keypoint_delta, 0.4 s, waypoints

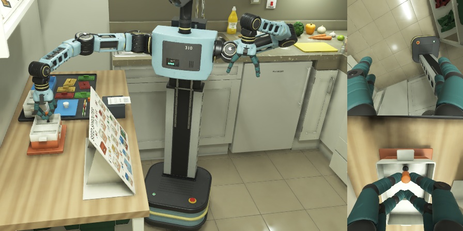R -544 818 1420, -1 100 0, 98 0 18, 9, tips 19 -11 130, 19 14 131, -19 4 130, -19 -6 130. L 341 602 1512, 0 100 0, -96 0 27, 112, tips 19 66 131, 19 -66 131, -19 -66 131, -19 66 131. Base. Camera 927, 2 49 87, 100 -4 0

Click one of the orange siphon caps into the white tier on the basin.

R500511500508500502491500499t500515493i500477488m500479487r500521488 L500500500 B500500500
